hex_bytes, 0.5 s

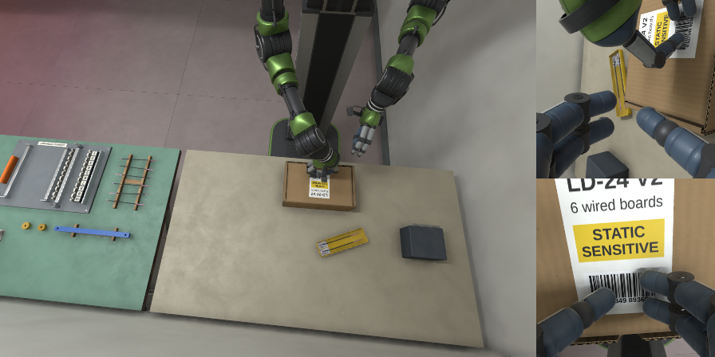R 189 902 359, 0 100 -5, -100 0 8, 19, tips 0 -16 142, 12 19 144, -12 20 144. L 295 788 401, -32 57 -76, 4 81 59, 16, tips 0 17 146, 12 -15 146, -12 -16 147. Base. Camera 995, -1 94 35, 100 1 0

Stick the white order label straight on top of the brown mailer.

8087FC8077F68027FDEE780078E87480083584B800830844800800800800800800E04800800800800800800800800800800800800
